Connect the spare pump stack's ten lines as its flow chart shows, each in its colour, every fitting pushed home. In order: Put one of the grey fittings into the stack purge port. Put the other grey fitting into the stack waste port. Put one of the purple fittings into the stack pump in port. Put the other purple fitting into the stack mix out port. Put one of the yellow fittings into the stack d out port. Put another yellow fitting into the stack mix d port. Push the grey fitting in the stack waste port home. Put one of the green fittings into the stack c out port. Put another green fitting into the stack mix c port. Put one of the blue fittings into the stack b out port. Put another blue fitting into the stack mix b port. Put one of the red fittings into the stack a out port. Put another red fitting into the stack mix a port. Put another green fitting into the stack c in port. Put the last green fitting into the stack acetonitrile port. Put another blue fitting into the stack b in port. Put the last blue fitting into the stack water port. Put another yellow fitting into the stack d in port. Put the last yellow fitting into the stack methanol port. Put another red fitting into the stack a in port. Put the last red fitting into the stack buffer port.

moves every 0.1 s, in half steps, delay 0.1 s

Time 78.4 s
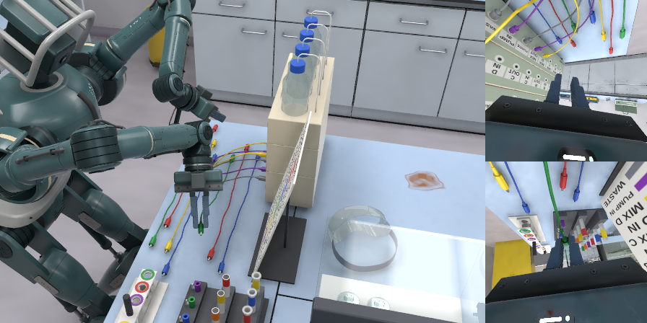C539 R478727469506571430600499507012e433657457 L487714561555570545438499578019e459648609

R502472418500474500500 L490508395e507508396
R501480416500474500500 L490508399e498508401
R501484416498474501500 L491510404498498501500e481498400
R502486418499474498500e437520424 L493512419500492500500e479504409
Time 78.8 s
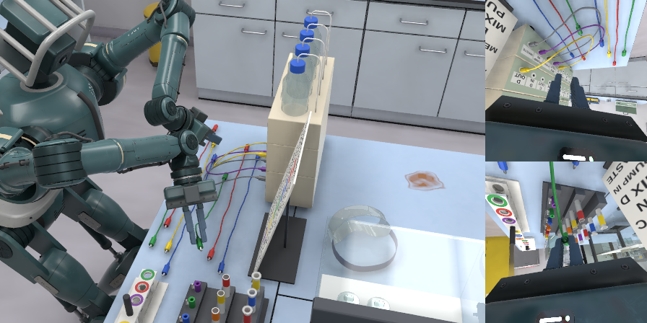C539 R478721451519571433596499527012e420653441 L485716538555571545437499578019e460648586

R502486425499476498500e438532426 L498516437500486500500e487518425
R503488446500482500500e453532445 L501524461500478500500
R504492466498486501500e469530463 L504528483499472498500
R505496485498492501500 L505532497499468498500
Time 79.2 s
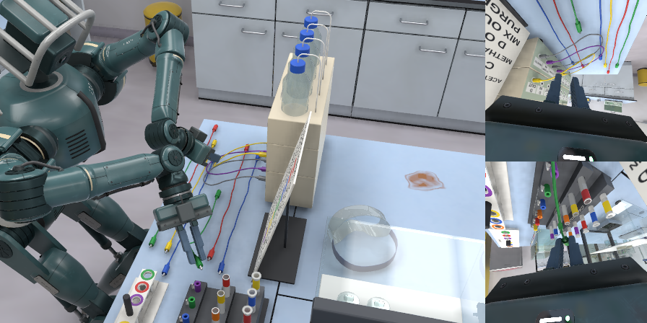C539 R479719437530571437591499542012e407659426 L484720526548571552427499568019e457652568

R504498500500496500500 L506534501500464500500
L504534502500462500500
L504532502500464500500
L506534501500466500500
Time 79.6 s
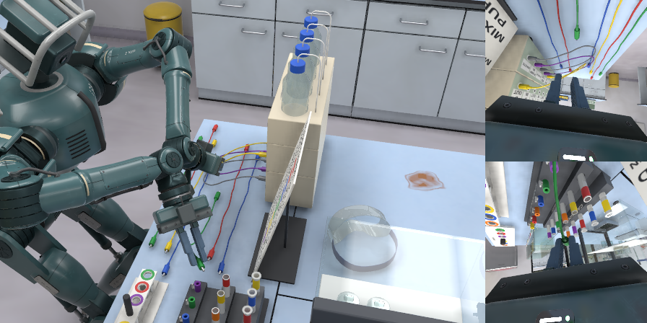C539 R479718436532571437589499545012e405661424 L485727526532571563411499546019e458660561

L504538502499468498500
L503546505499474498500
L504554509500482500500
L505558511498490501500
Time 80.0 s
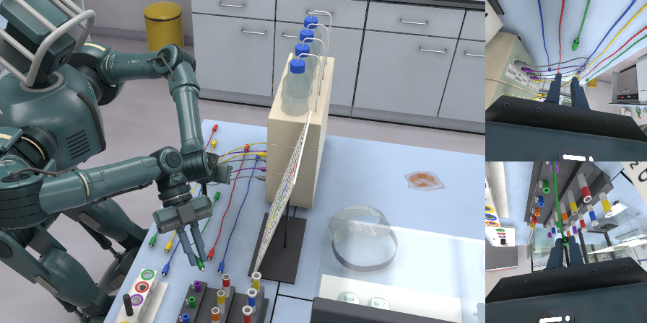C539 R479718436532571437589499545012e405661424 L486736526517571569403500525019e460669557

L503556512
L502546511500500500500
L501536509
L500518504
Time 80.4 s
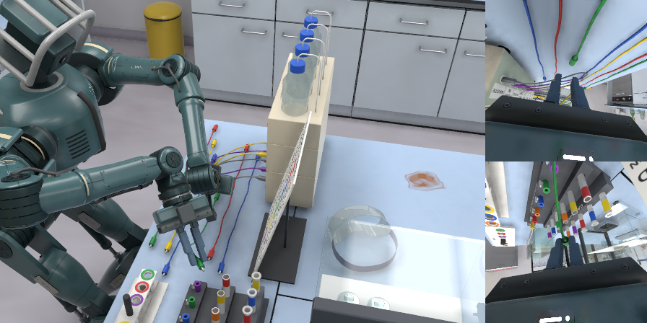C539 R479718436532571437589499545012e405661424 L486748529515571569402500522019e463676558

hold
L500500500
hold
L500502500
L493514500500502500500
L488526500500504500500
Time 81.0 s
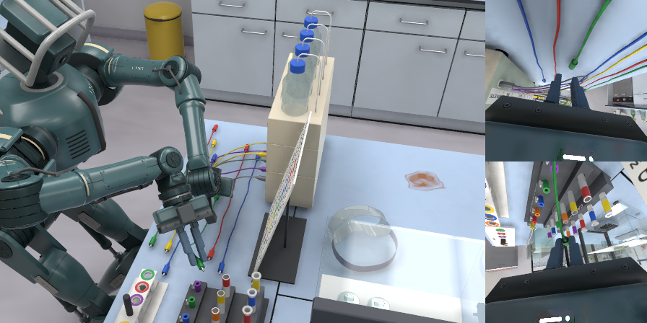C539 R479718436532571437589499545012e405661424 L486749529515571569402500522019e463677558

L491530501
L496530500500502500500
L497526499
L497520499
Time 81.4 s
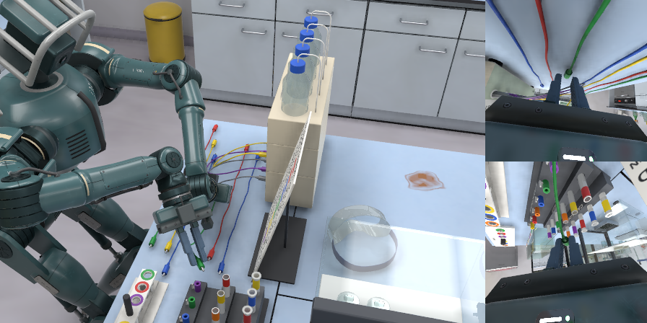C539 R479718436532571437589499545012e405661424 L485755529517571569403500524019e464680557

L500510500
hold
R500500500
L500506500500500500497
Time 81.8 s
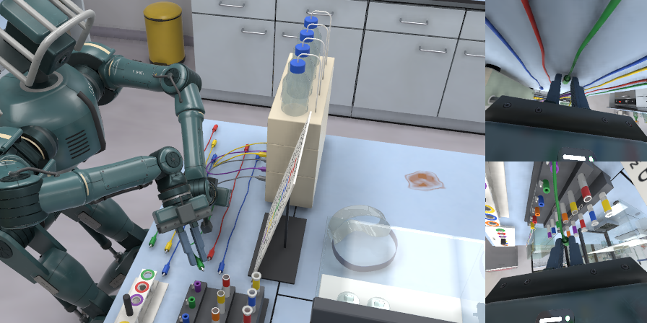C539 R479718436532571437589499545012e405661424 L484757529517571569403500524019e464682556

hold
hold
L500506500498500501484
hold
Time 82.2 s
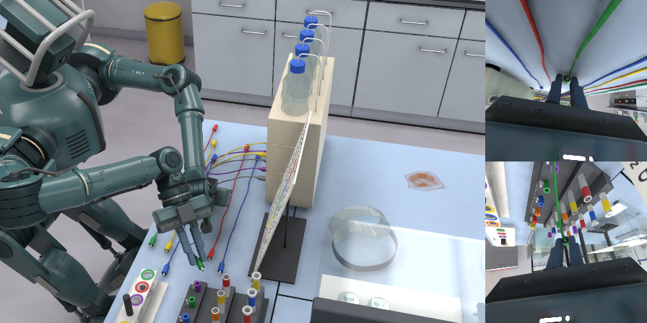C539 R479718436532571437589499545012e405661424 L484757529517570569403500524013e464682556

hold
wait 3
R501498502502494496500 L498498494
R500496504504488495500 L497488488
R496494505507482493500 L495470482
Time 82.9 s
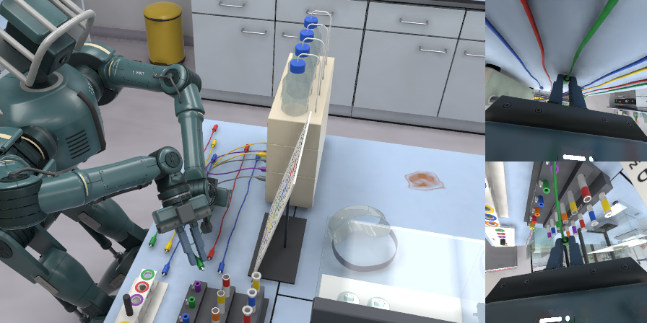C539 R479718436534571438589498546012e404661424 L484757529517570569403500524012e463682556

R494494506511478491500 L496456483500502500500
R491492513513474491500 L499444487499506498500
R489490516512474490500 L497442492496510498500
R489492519511476491500 L498440501493516497500
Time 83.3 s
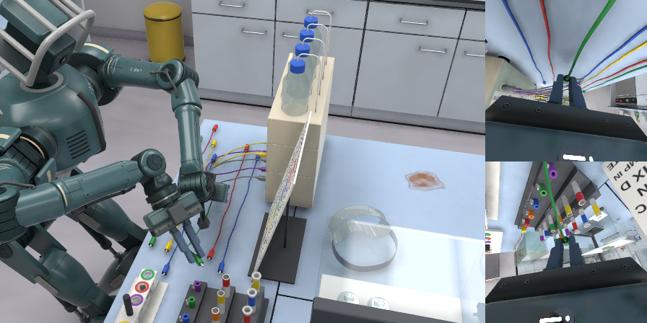C539 R478717438547573451580489559012e395664418 L483749525519571568404500526012e462677555

R491492523510480494500 L500442504492524495500
R490492525508484495500 L500444504490530495500
R491492527507486493500 L499444506488534493500
R491492527507484493500 L499444506488534493500
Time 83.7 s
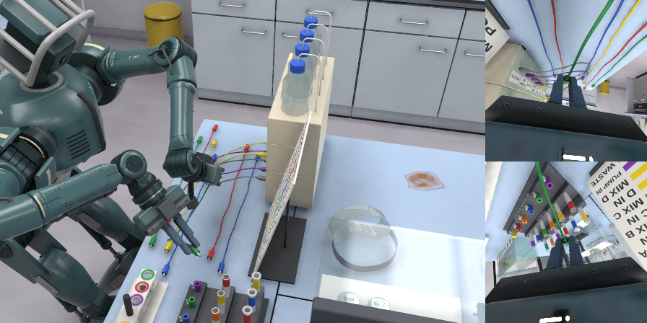C539 R476715443558573465568479570012e387669414 L483736526532574559410506543012e461664562

R491494527507484496500 L499446506490534495500
R492494529507486496500 L500446507488534493500
R496492534508486495500 L502448511488534493500
R500492548508486495500 L507458522491532494500
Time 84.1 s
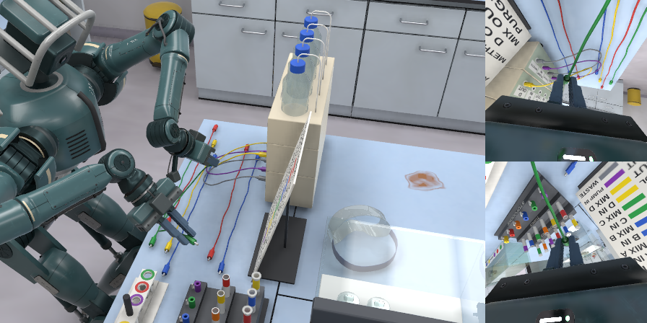C539 R474713449565572476559472576012e383671412 L483723527550576541425515564012e459652575

R506496561507488496500e521478510 L512468537491530494500
R513496580504490495500 L520482554490528495500
R519494592504490495500 L524492568491526497500
R524496601503490498500 L527500575492524495500
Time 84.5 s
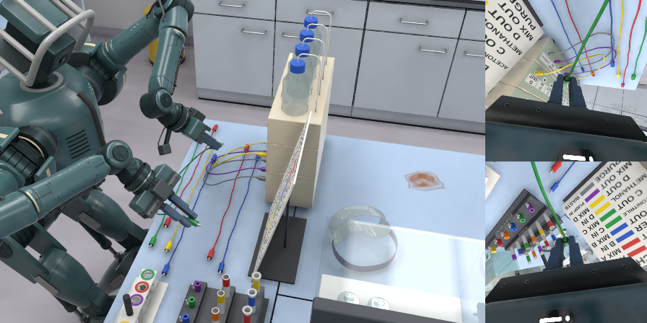C539 R475712463570570485550466580012e388667414 L486716535561576521443524579012e459646594

R527496604503492498500e581454555 L529502579494524494500
R527496609505492497500e581456562 L530502583492524495500
R524494608505492497500e575466566 L530502583492524495500
R524496608505490497500e573472572 L529502581492524495500
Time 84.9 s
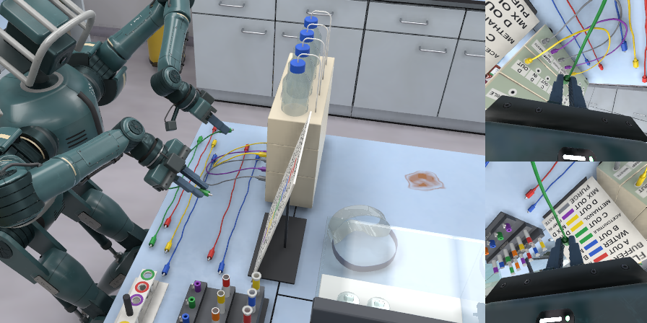C539 R481711486572569492544463582012e405658426 L492716553567574504460531586012e457650622

R527496609505490497500 L530502583492524495500
R526494607505492497500 L530502580492522495500
R526496607505492497500 L529502581492522495500e431604611
R525496605504492495500 L529500581492524495500e421608596
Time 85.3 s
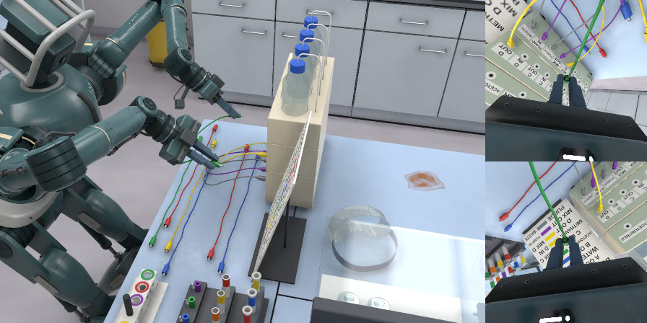C539 R487709510574567499538459583012e421653443 L499716571568572486478538590012e445665651

R526494607504490495500 L530502583494524494500e417604577
R527496601503490498500 L530506576494524494500e425590553
R530500590505492497500 L531512566494522494500
R532506572504492495500 L532524546494520494500
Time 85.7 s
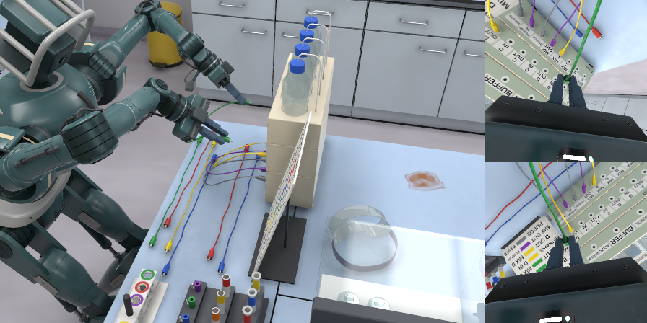C539 R493709533575566505532456584012e431652460 L506717588567568470496544590012e428688668

R537510550504492495500 L533534522495518496500
R543518530505492497500 L537546498496516498500
R547522515503492498500 L537556481496514498500
R545524507503492498500 L534558476496514498500
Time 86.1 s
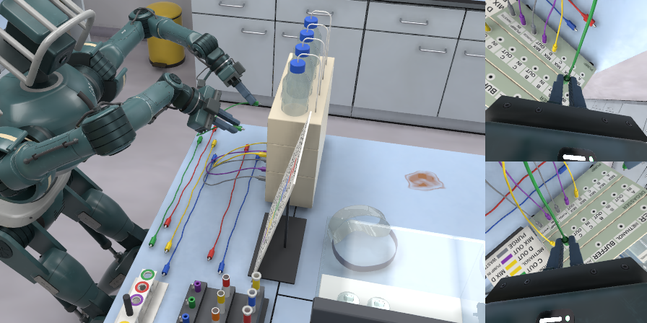C539 R501711545577563512526453584012e437657470 L513724594564564457510548587012e424693670

R540520503503494498500 L531552478496512498500
R531516504503496498500 L524540482496508498500e530500488
R521512503501496497500 L517528486499506498500e522504490
R510506501 L507516493500504500500
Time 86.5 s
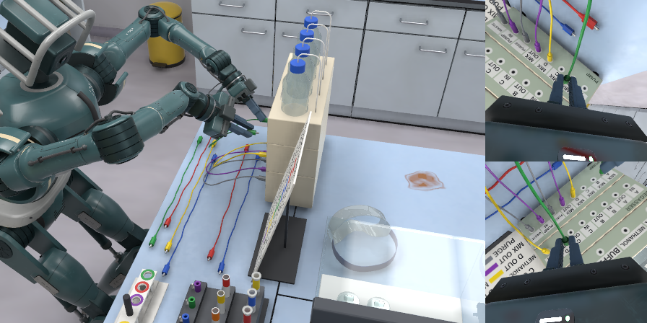C539 R510716547577562517521451584012e440662470 L520735589561561450518551584012e431691667

hold
hold
R500500500
hold
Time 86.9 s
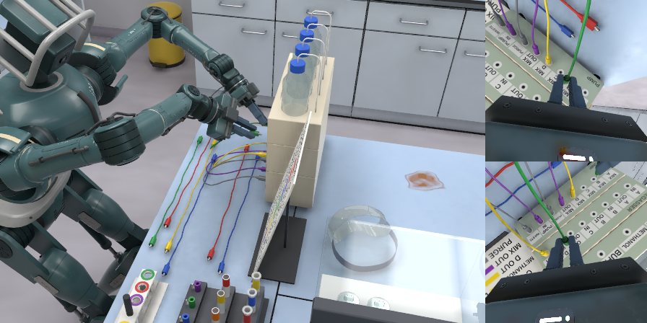C539 R511717547577561518520451585012e441663470 L521737588560561449520551584012e433691666

hold
R511510510 L506510487
R521520518503500501500 L509518473
R526528522 L513524468
R525524520 L512522471
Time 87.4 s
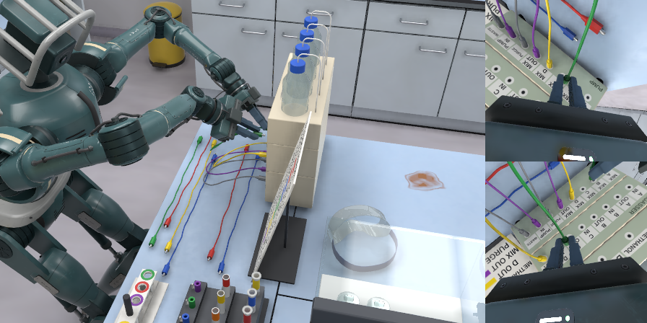C539 R514720549577561518520450584012e442665472 L523740584560561449520551584012e436690664

R521514510 L513512480
R517506501 L513504491
R517502496 L516500495
R518500495 L518500495
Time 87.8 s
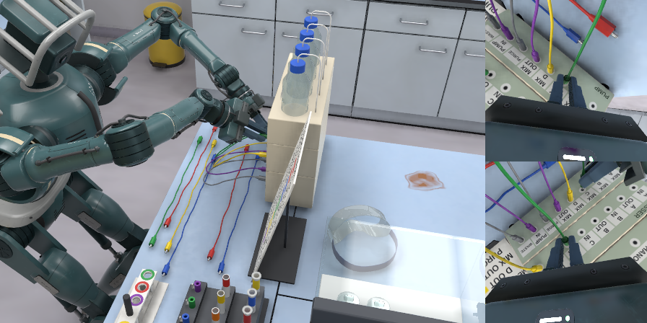C539 R518722551577561518520450584012e444669476 L526742580560561449520551584012e441689661

R520498494 L521500496
R523498492 L523498495
R523498492 L519498497501500497500
hold
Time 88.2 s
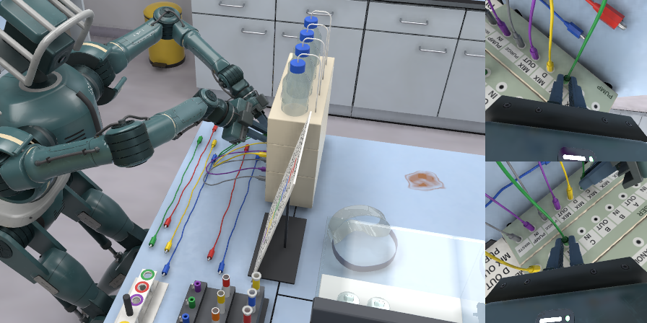C539 R520722551576562519520450584012e444670476 L528742580560562449520550584012e444688659

hold
R523498495 L519498497
R526498493 L526498495
R532498491 L532498494
R535498492 L536498493
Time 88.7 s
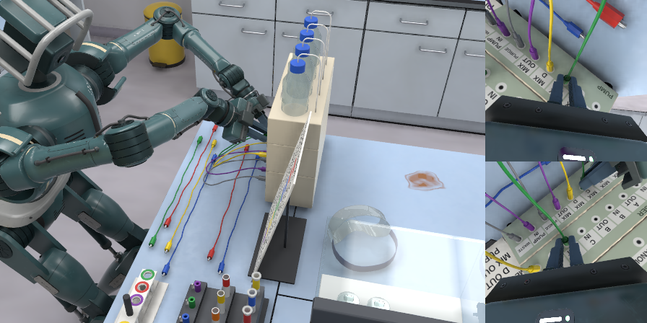C539 R520722551576563519521450584012e445670477 L528742580559563449520550584012e445688658

R533498493
L534496494
hold
hold
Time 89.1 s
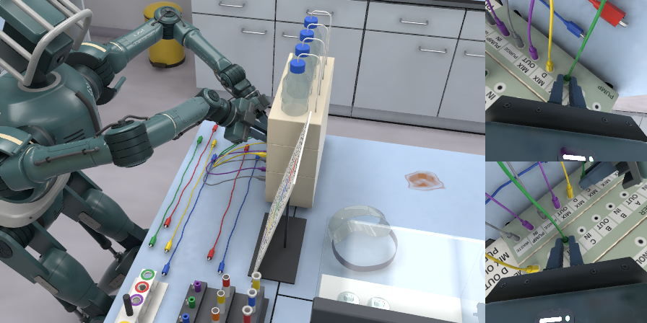C539 R521722551575563519521450584012e445670477 L529742579558564449520550584012e445688658

R518498495 L521498496
R508498497501502494510e497490502 L509498499497498492510
R503498498500502496507 L504498500498498494507
R502498499 L499502498
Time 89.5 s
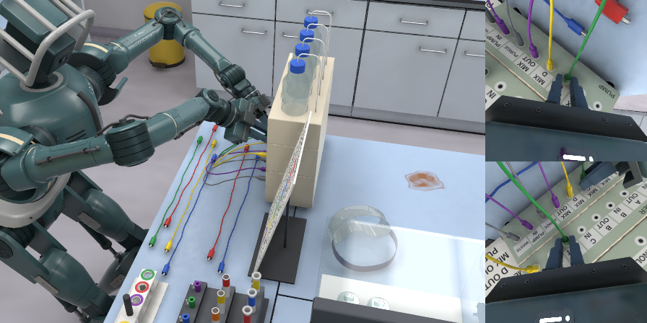C539 R522722550576562518521450584018e444669477 L530742579560562449520550584021e445688659

R495498503
R494498502 L497498502
R489492498 L491492508
R480484494 L484482515
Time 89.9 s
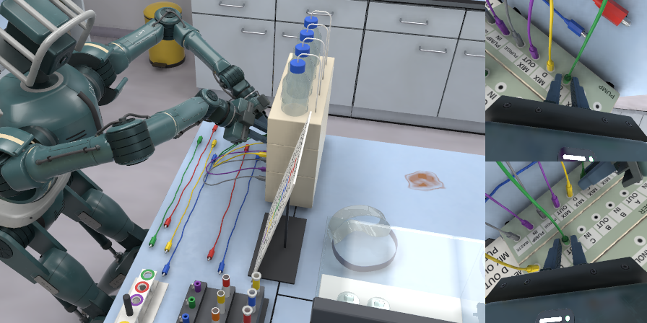C539 R521722550577561518520450584019e444669477 L529742580560562449520550584019e444689659

R467474493501502502500 L472468523500498500500
R457468489499506503500 L463458528501496502500
R449466487498512504500 L459444533503492501500
R446466487496518505500 L454432536506488501500
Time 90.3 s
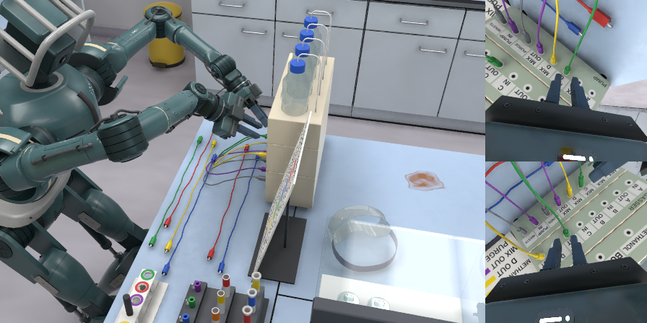C539 R513716548577562515524450584019e442664474 L522734585561562451518549585019e437690664

R446472487494526509500 L453426535511484502500
R444476484493530512500 L455426534514480503500
R447484470493532512500 L460438526514476503500
R449492454493534512500 L464452518514474503500
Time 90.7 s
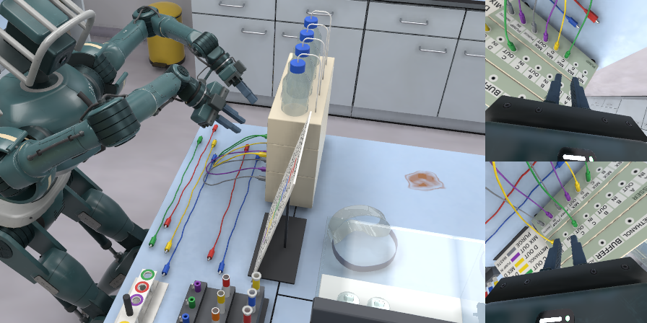C539 R501710545574568498543456579019e438656476 L512718593566566465506542590019e427692669

R452504436493536512500 L469470511517472504500
R454510420493536512500 L472486504518470505500e530462483
R456516409493534512500 L473494498519468504500
R456518405493534512500 L473496498519468504500
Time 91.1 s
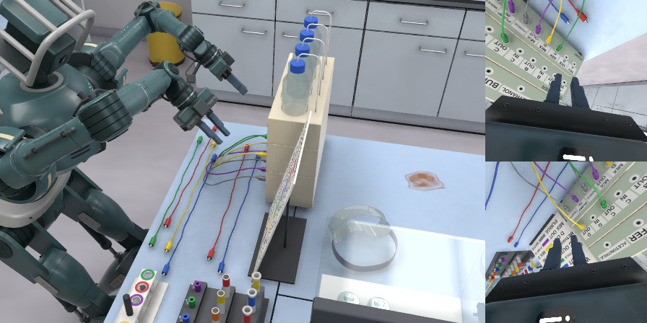C539 R490710530564573476566464566019e435651475 L505713595569571488484530594019e430687667

R456518405493534512500e482490461 L472500497519468504500
R456518405493536512500e482492461 L472498497519468504500
R453518404493536512500e483496459 L470498498518468505500
R454518406493534512500e484498456 L470498498518468505500
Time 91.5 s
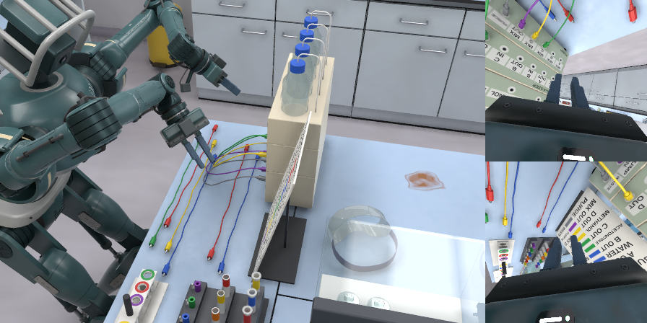C539 R480714509549576457584473548019e431649466 L498712594566573516461516591019e440676659

R454518406493534512500e482502454 L472498497518470505500
R454518406493534512500e481504455 L475498497517474504500
R452518407493536512500 L480498499514478503500
R452516410493536512500 L486498500508484502500e514472470
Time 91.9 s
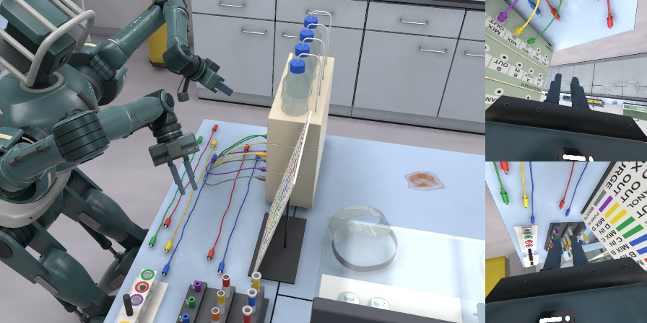C539 R470718488529577443595483526019e427650456 L492712594558571539442503581019e449667648

R455520415493534512500 L493500500e502480484
R457526423493532512500 L497500499501498502500
R467538441495528510500
R475552457494528509500
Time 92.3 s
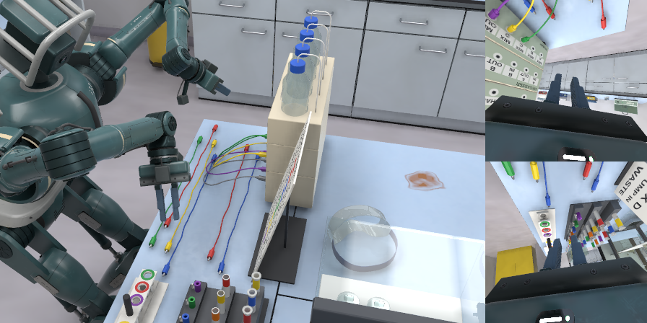C539 R460724470507575434600492501019e423652446 L491711594555571544438500578019e451663644

R485566476495524508500
R492576491495522508500
R496576498497520507500
R496570500496518505500
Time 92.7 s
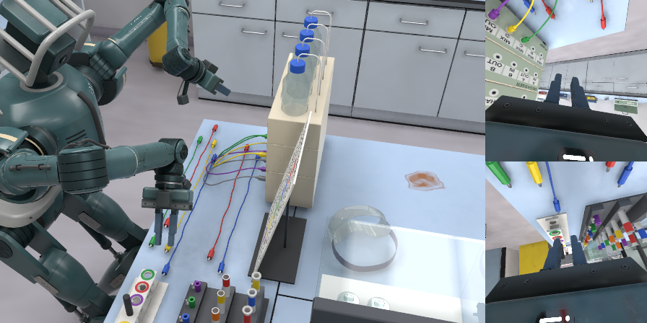C539 R456739465490573432599498483019e428660445 L491712594555571544438500578019e451663644

R496554500498512504500e525530517
R498538501499508503500
R500520500
R500508500500502500500
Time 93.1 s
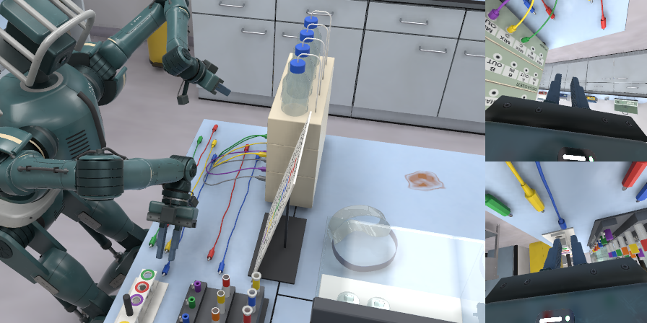C539 R456749465482571432597500474019e434668449 L491712594555571544438500578019e451663644

hold
hold
R500512500500496500500
R498526501
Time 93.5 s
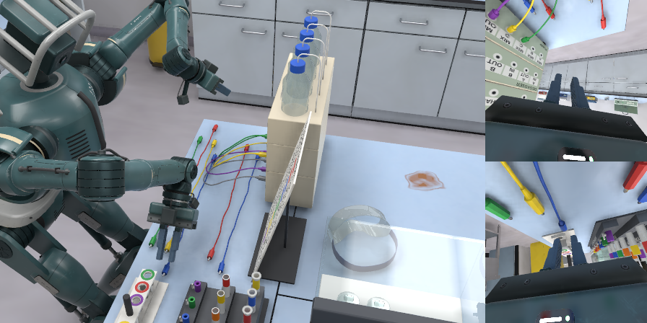C539 R456750465482571432597500474019e435669449 L491712594555571544438500578019e451663644

R498530501500496500500
R500528500
R500524500
R500518500
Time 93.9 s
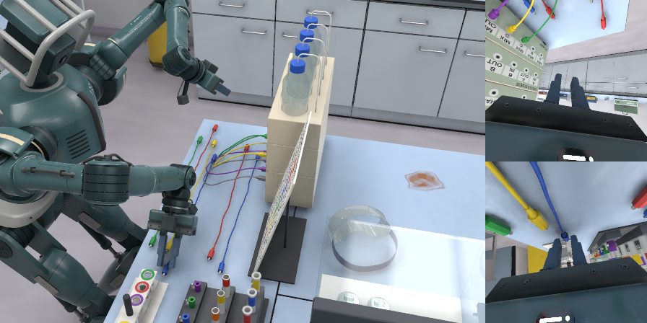C539 R456757465484571431597500477019e437672449 L491712594555571544438500578019e451663644

R500510500
R500504500
L500500500
R500504500500500500497
hold
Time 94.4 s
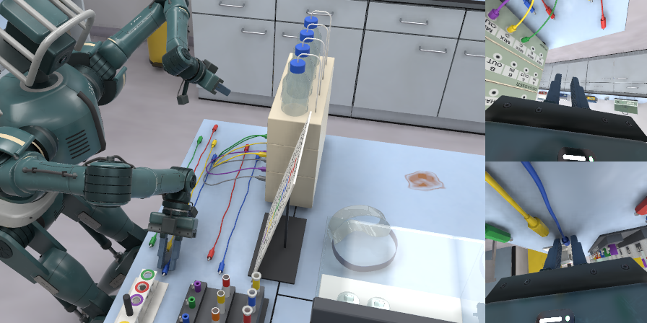C539 R455758465483571431597500477019e437674450 L491711594555571544438500578019e451663644

R502504499502500499483
hold
hold
hold
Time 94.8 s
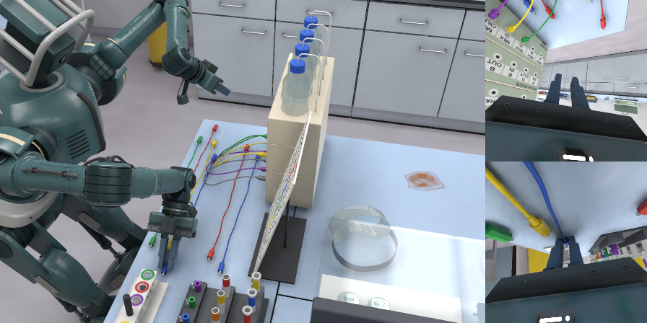C539 R455758465483570431597501476012e437674450 L491711594555571544438500578019e451663644

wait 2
R503494498
R507482496502496499500
R507464493500494500500
R510450489500492500500 L499500498
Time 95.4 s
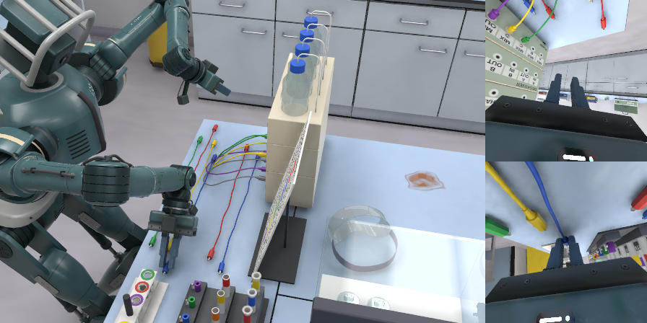C539 R456755465485571431598500478012e436672449 L491712594555571544438500578019e451663644

R514438481500486500500 L497502481e508482478
R519428474500482500500 L493504459e514464455
R523422466499478498500 L486504438e518450432
R525420460497474499500 L483504418e523446409
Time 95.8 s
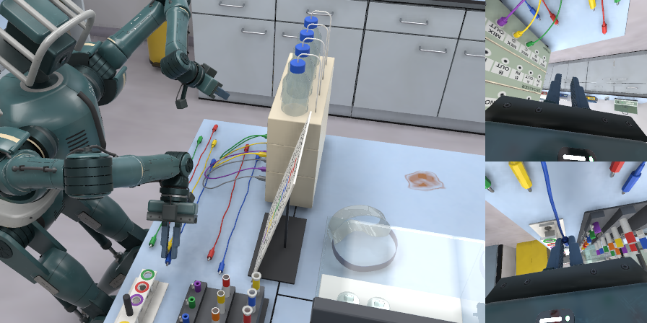C539 R460741460493571430599500490012e430664445 L490712588555571544438500578019e453659639

R527424457498472501500 L482506405e529458393
R526434452500470500500 L478508395e521460384
R524448449500468500500 L478508395e509464380
R521460448500466500500 L480506394e506478384
